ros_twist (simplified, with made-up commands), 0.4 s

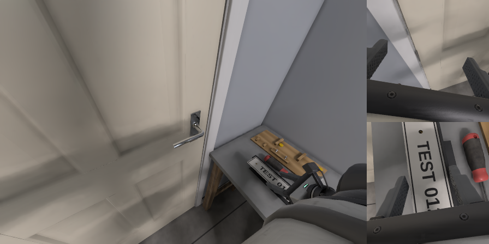R 175 -450 874, 71 -11 -70, 7 -97 22, 60. L 222 445 1326, 83 -15 -54, -34 -90 -28, 110. Base. Head -26 41. Camera 116 -37 1365, 68 -33 -66, -44 -90 0

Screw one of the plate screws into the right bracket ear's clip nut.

right_twist: {linear: {x: 0.016, y: -0.031, z: 0.055}, angular: {x: 0.01, y: 0.18, z: 0.33}}
right_gripper: {position: 0.060}
left_twist: {linear: {x: 0.000, y: 0.000, z: 0.000}, angular: {x: 0.00, y: 0.00, z: 0.00}}
left_gripper: {position: 0.110}
cmd_vel: {linear: {x: 0.000, y: 0.000}, angular: {z: 0.000}}
head: {pan: 0.00, tilt: 0.00}
